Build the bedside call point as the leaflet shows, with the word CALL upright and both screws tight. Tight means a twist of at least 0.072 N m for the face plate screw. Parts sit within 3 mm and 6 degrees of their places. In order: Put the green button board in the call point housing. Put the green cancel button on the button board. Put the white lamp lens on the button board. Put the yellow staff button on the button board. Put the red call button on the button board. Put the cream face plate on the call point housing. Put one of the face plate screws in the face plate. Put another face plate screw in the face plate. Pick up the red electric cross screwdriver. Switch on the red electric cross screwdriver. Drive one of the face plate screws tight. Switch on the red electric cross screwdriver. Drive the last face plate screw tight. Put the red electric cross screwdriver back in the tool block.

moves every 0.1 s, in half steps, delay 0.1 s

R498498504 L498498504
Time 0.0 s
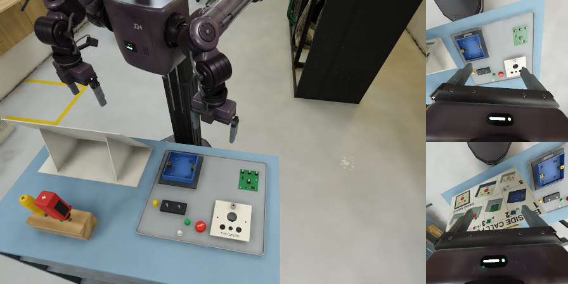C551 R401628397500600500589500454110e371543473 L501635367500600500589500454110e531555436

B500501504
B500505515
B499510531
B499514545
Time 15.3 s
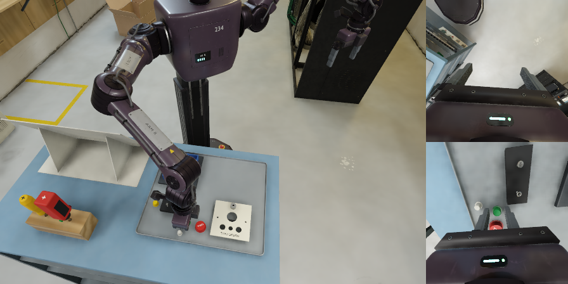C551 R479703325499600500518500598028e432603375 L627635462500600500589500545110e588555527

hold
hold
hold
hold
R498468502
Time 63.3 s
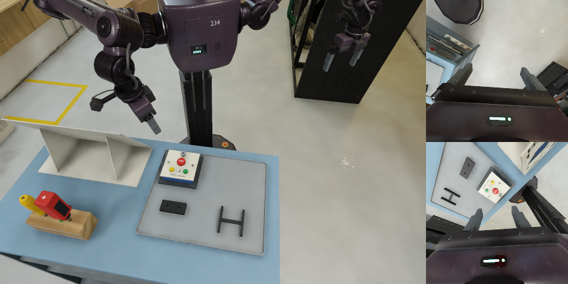C551 R450630365522597510463499593065e396563422 L622636452500600500595500531110e593555522

R431496419503578490500
R431500417500578489500
R431498417498578490500
R431498417497580491500
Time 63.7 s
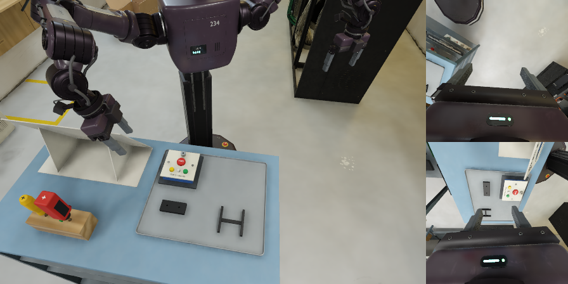C551 R437629348531595497516498599065e390570421 L621635452500600500595500531110e593555522

R430498415495580491500
R426500416493578492500
R423502418492580495500
R418510424490580495500
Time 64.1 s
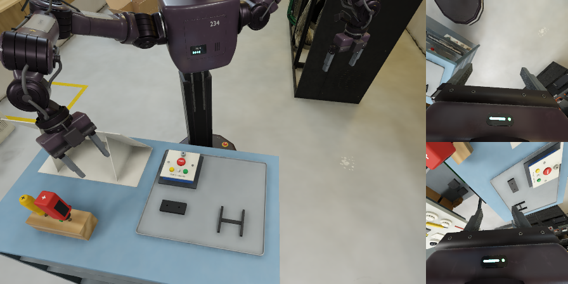C551 R421630329528593475570498571065e387575420 L621635452500600500595500531110e593555522

R414518434488580496500
R407530451488580496500
R403540468489578498500
R408546483487574500500
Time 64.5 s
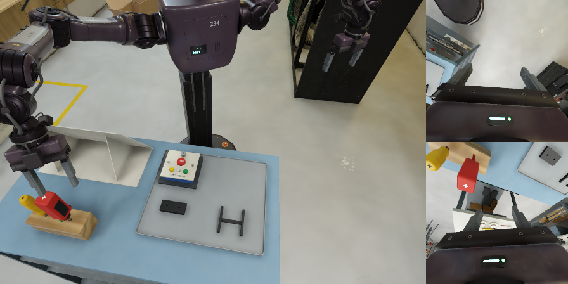C551 R400637317509589456598499518065e382583421 L621635452500600500595500531110e593555522

R417548495488566502500
R439538501492544503500e486530503
R462524506496520501500e491526499
R482512504498506501500e497514497
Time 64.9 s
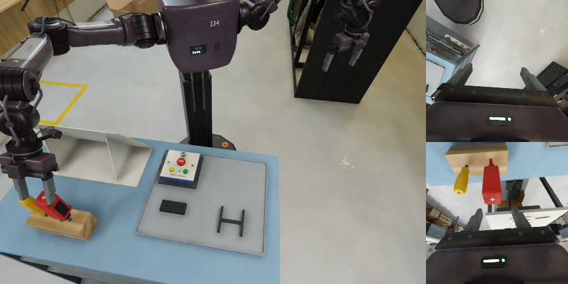C551 R386645316492587451599500483065e378590423 L621635452500600500595500531110e593555522

R495502504
R501498504500500500500
R501498504
hold
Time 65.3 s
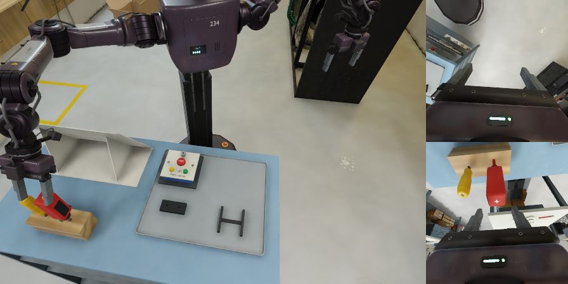C551 R385646316492587451598500482065e378590423 L621635452500600500595500531110e593555522

hold
hold
R501498504
R504496505
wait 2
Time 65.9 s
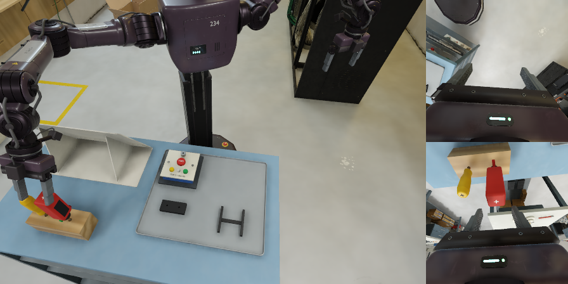C551 R385646316492587451598500482065e378590423 L621635452500600500595500531110e593555522

hold
R500544504
R500588504500502500500
R499592503
R499570503498500501460
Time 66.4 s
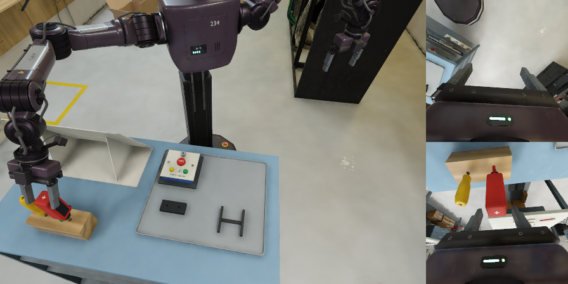C551 R385658317491587451598500482065e376595423 L621635452500600500595500531110e593555522

R500540504498500501460
R501512504500500500460
hold
hold
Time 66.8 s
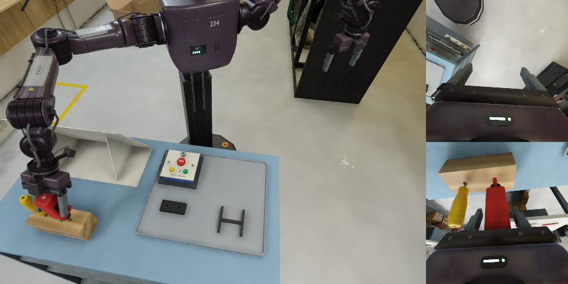C551 R385666317491587451598500482057e376597423 L621635452500600500595500531110e593555522

R501498502500500500460
R501498502500500500460
R501498502498500501490
R500498504498500501490
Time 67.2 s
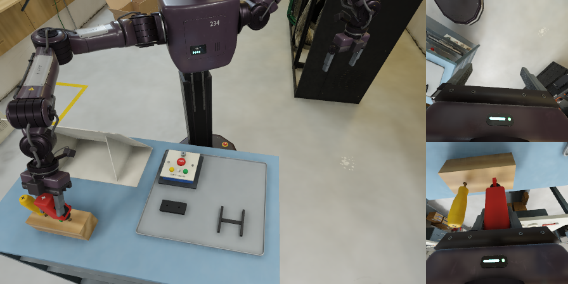C551 R385666317491587451598500482042e376597423 L621635452500600500595500531110e593555522

R499498503500500500490
hold
hold
hold
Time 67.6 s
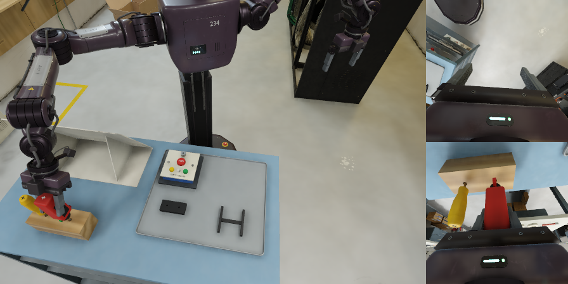C551 R385666317491587451598500482042e376597423 L621635452500600500595500531110e593555522

hold
R501476502
R501454502
R501430504
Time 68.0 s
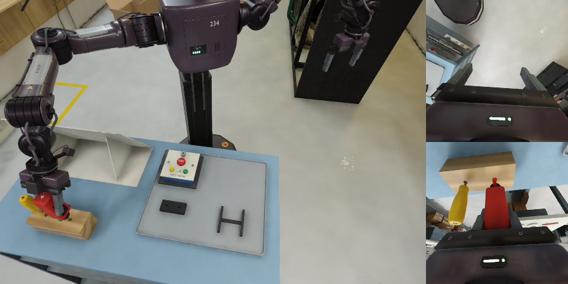C551 R385661316491587451598500481042e376596423 L621635452500600500595500531110e593555522

R502416506
R502408506
R509416507500498500500
R541450523500490500500
